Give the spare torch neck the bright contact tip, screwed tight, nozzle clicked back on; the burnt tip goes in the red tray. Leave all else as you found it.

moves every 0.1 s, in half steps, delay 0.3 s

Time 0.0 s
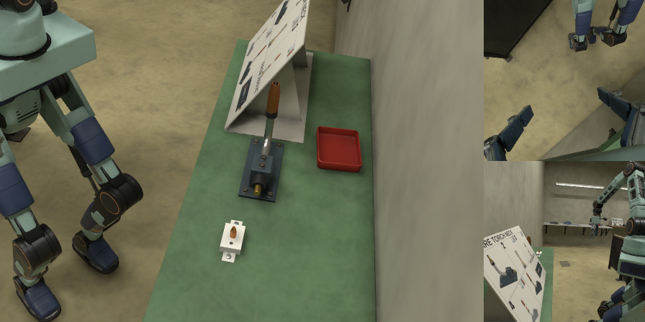C543 R394669415500600500564500577138e379551487

hold
B505500500
B518500500
B534500500
B546500499
B550500499
B546500499
B534500500
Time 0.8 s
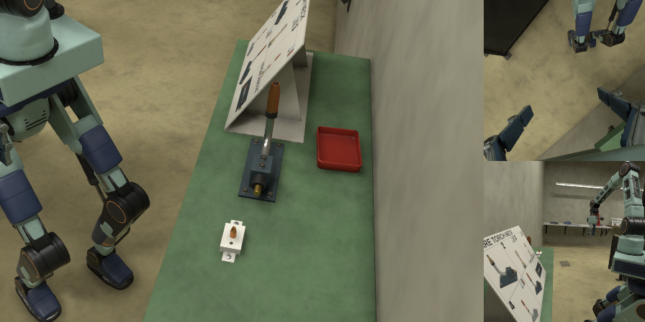C543 R404669406500600500564500577138e389551479

B518500500
hold
hold
hold
hold
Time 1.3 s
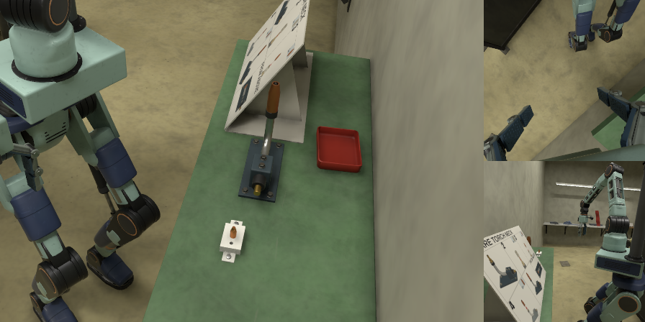C543 R416669396500600501564500577138e401551469

hold
R502500502500500500460
R513496509500502500460
R530492521498504500460
R556486540498510500460
R577482556500514500460
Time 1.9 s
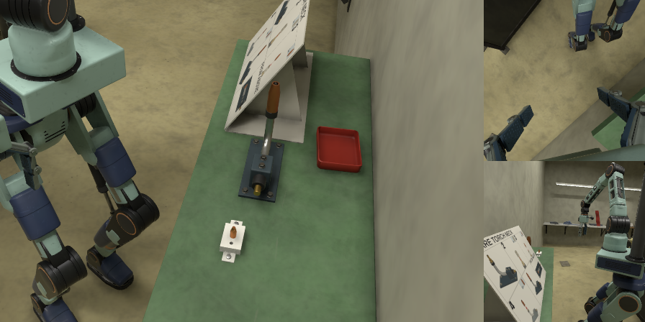C543 R415669397500600501565500576136e401551470

R586480563500518500460
R588480563502520500460
R590478566502522498468
R588480565502524498500
R588478565500526498500
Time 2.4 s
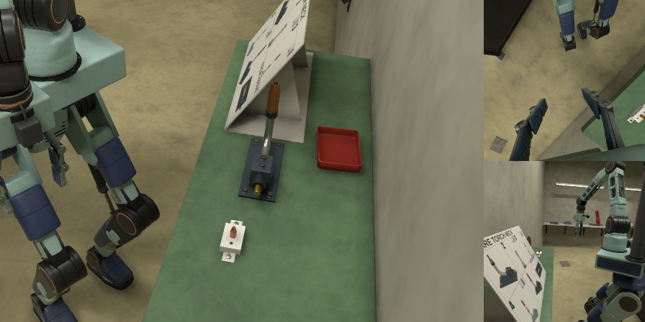C543 R436664412499600499575501566061e409546481

R590480564500526498500
R588480565502528500500
R588480565502528500500
R590478564502528498500
R588478565502528498500
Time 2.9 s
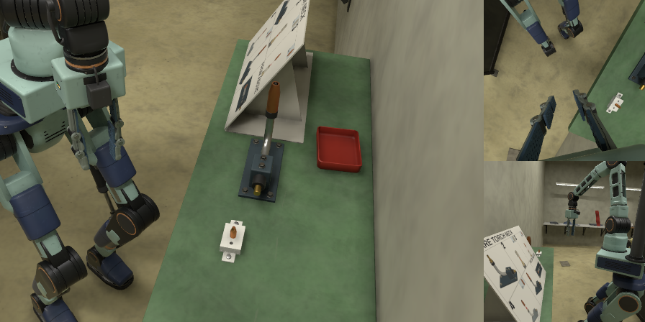C543 R458659428500600499588501548044e414544491

R590480566502528498500
R590478566500528498500
R590478566500526498500
R588480565502524498500e525508476
R590480566502522498500e529510469
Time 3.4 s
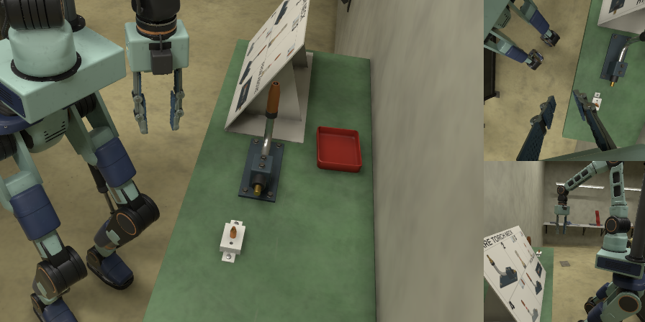C543 R482653446499600500597501523044e418544492

R590482564500520498500
R591486568500516498500
R588492565502512498500
R586496563
R582500559500502498500
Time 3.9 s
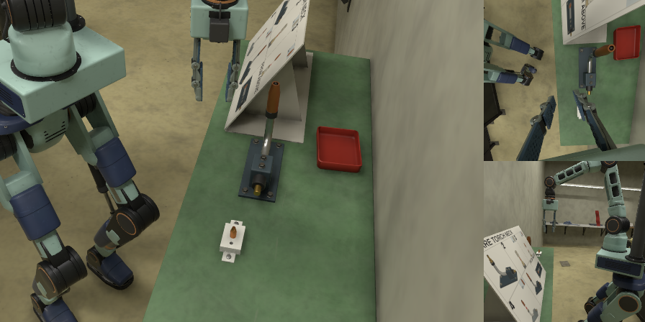C543 R507647464499600499600501503044e428548485

R569502549
R554504540
R536504526
R520504516
R509502507
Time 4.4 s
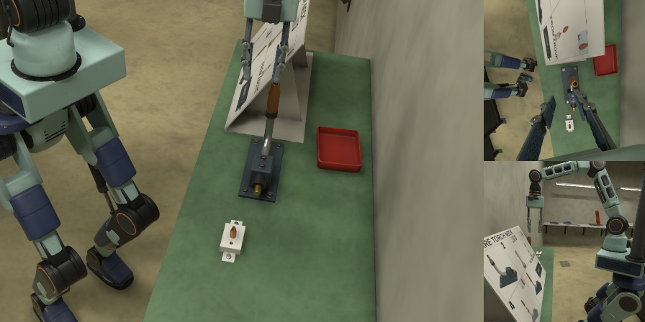C543 R528647479499600500600501498044e444554481

hold
hold
hold
R500512500
R502528498
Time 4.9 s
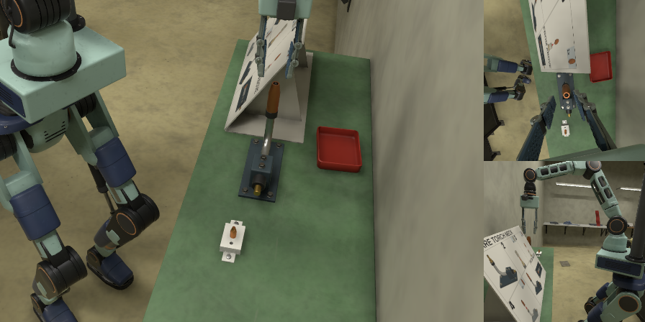C543 R532647482500600500600500499044e446555481

R504548496e516514484
R506560497
R506558497
R506546497
R504532498
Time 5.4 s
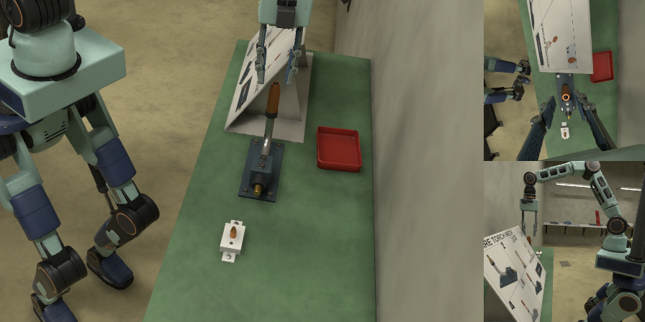C543 R532655482500600500600500499044e449558478

R502518498
R500508500
hold
hold
hold
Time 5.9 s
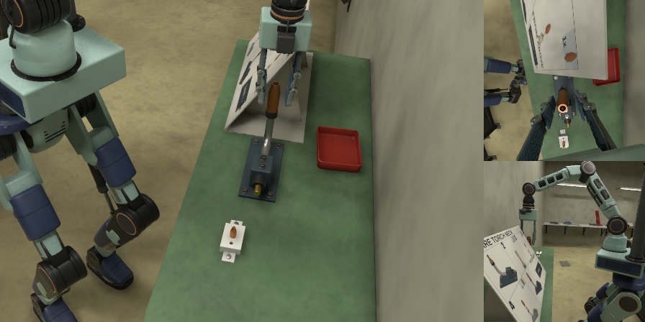C543 R534664481500600500600500499044e452560476

hold
R500500498500500500460
R500500498500500500460
R500500500500500500460
R500500500500500500466
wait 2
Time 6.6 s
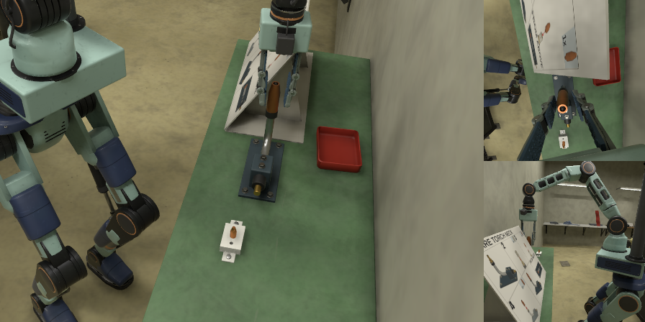C543 R533665481500600500600500499029e452560476

R504494500
R502484502
R502468504
R502448504
R502428502
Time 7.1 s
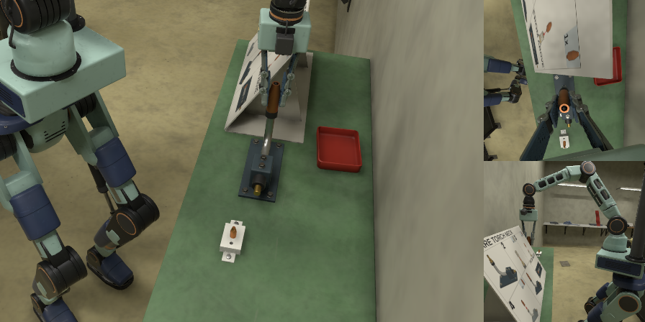C543 R533665481499600500600501499024e452560477

R498416500500502500500
R482424484502514502500
R456458459502534502500e455478505
R440500441500552500500e451478503
R434536437500564500500
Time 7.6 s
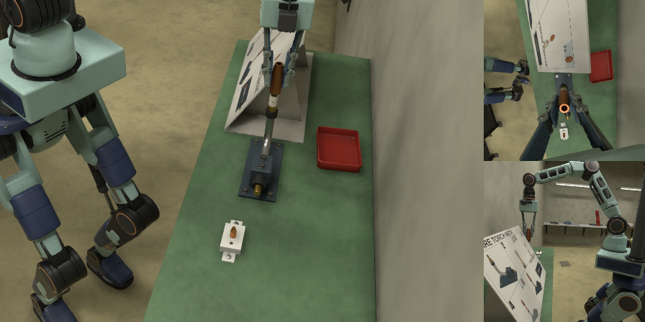C543 R533648481501600500600499497024e446555480

R442560444500572502500
R455576453500574502500
R462588462500576502500
R469592471500574500500
R474596475498570500500
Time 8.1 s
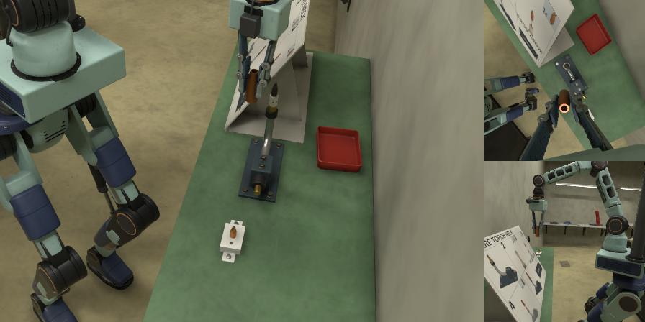C543 R516657465500600500579500438024e437551481

R480596480498558500500
R484594484498542498500
R487586489498522498500e531526471
R493570493e527526473
R496554496
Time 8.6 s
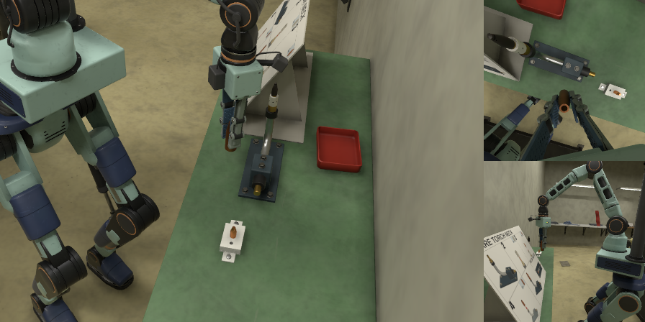C543 R510680459499600500535501406024e445556476

R498538498500500500500
R498524498
R500512500
hold
hold
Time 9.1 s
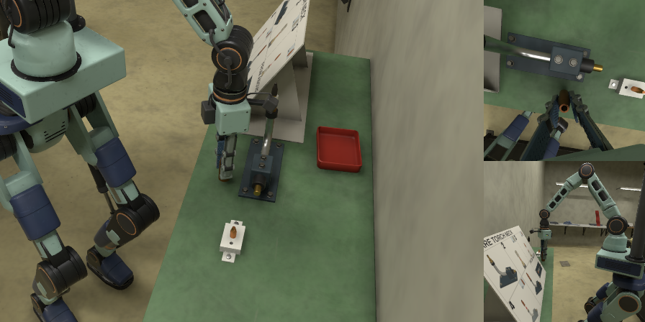C543 R508696458500600500529500404024e451562471

R500502500500500500514
R500502500500500500511
hold
hold
R500490500
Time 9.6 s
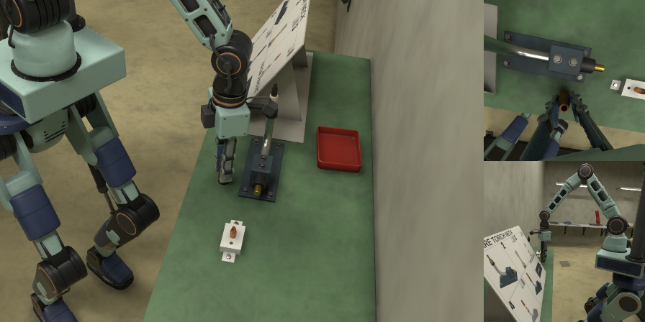C543 R508697458500600500529500404031e451562471

R500476500
R500450500500502500500
R500422502500508500500
R504402504500516500500
R511396511502524500500
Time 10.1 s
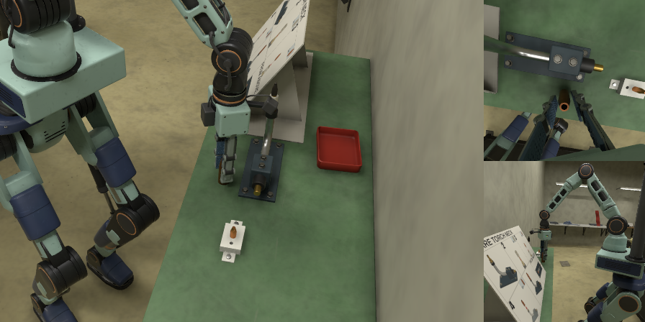C543 R508694458500600500529500404035e448559473

R522400522502532500500
R535406532500536500500
R537420534500534502500e494492519
R531442529502526502500e501498510
R526456523502522500500e508498521
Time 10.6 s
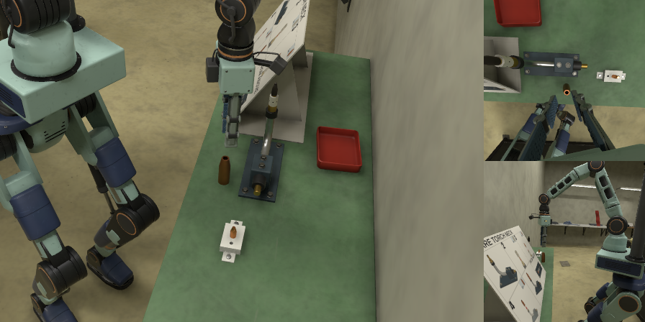C543 R512667461501600500508500400035e439551484

R525460527502520500500e517496546
R529462529500516500500e526498561
R533468532500514500500e531502566
R533474532500514500500e533508566
R535476534500514500500e535512566
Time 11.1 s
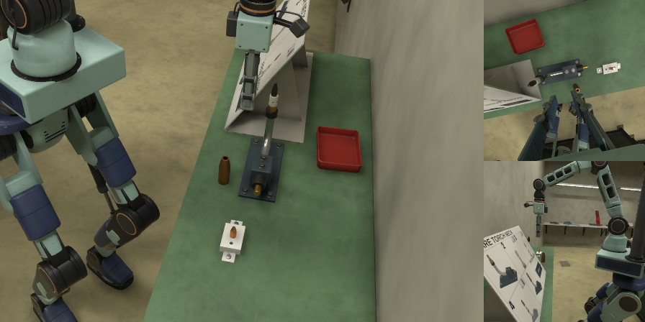C543 R520652469500600500485500401035e442550494

R540494538500510500500e542520563
R546522543500506500500e548528557
R535544534e542526539
R517554514
R502544500
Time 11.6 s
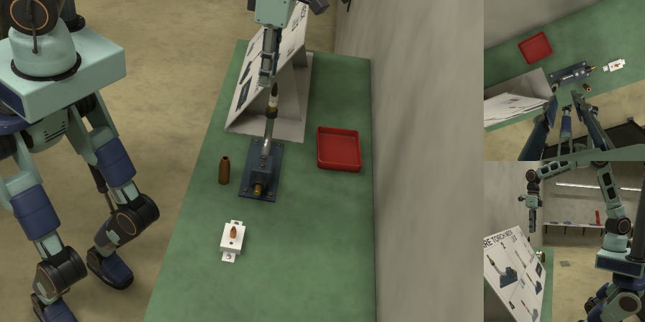C543 R530648478500600500474500403035e453555511

R498530500
R500514500
hold
hold
hold
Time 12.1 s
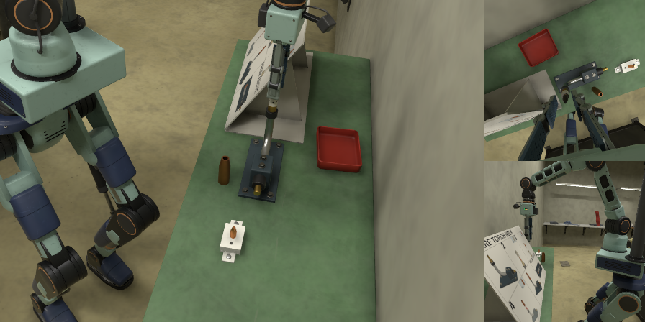C543 R533659482500600500473500404035e457558513

hold
R500500500500500500465
hold
hold
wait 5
R500500502
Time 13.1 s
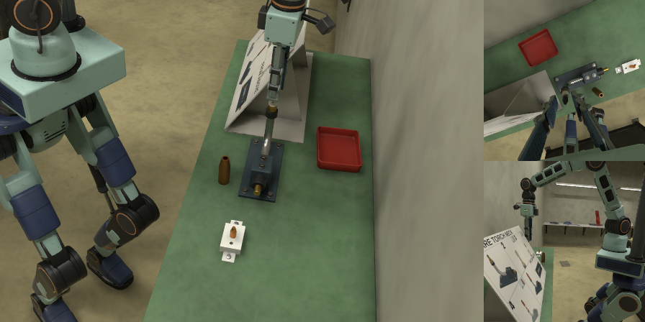C543 R533659482500600500473500404026e457558513

hold
R500500502500488500500
R500500502500448500500
R500500502500410500500
R500500502500396500500
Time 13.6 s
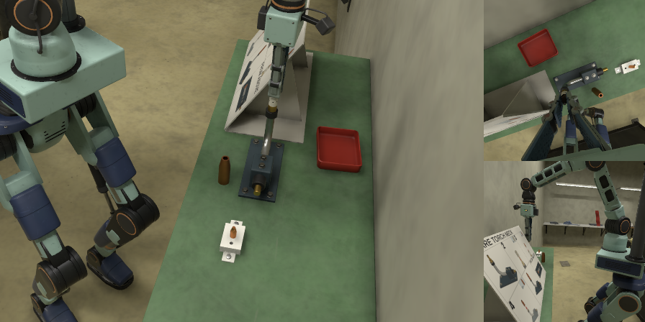C543 R533659481500600500474500403011e457557513

R500500500500394500500
R500500500500394498500
R500500498500394498500
R500500498498394500500
R500500498498394500500
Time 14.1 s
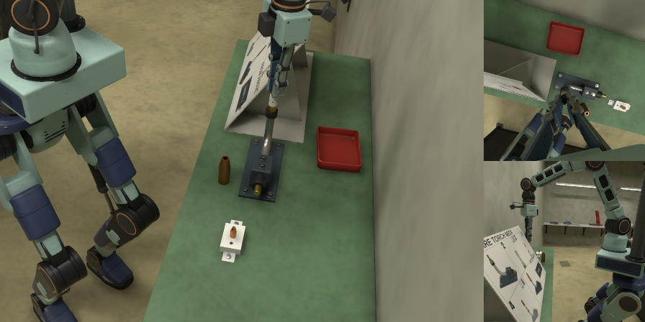C543 R533659482499600500556500417011e456556507

R500500496500396498500
R502500496500394498500
R502500496498394500500
R502500496498394500500
R505500494500396498500
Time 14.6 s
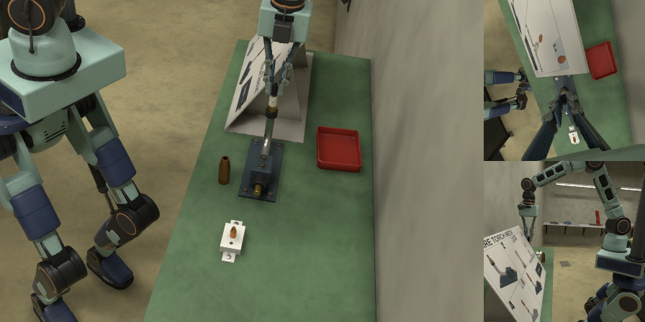C543 R533659482500600500600500501011e454555502

R505500494500396498500
R505500494498396498500
R506500497498394498500
R506500497500394498500
R506500497500394498500
